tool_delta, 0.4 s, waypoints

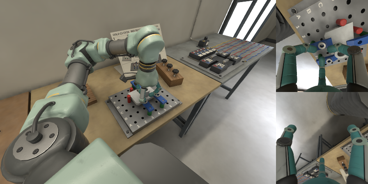R 389 185 98, 0 100 0, -75 0 66, 142, tips 0 -82 147, 71 41 147, -71 41 147. L 33 360 350, 0 100 0, -67 0 75, 30, tips 0 24 133, 20 -11 132, -20 -11 132. Base. Head 41 43. Camera 469, 0 68 73, 100 0 0

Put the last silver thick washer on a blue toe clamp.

R500500500500500500500 L501500501500500500499t500500500i500501500m500500500 B501498508
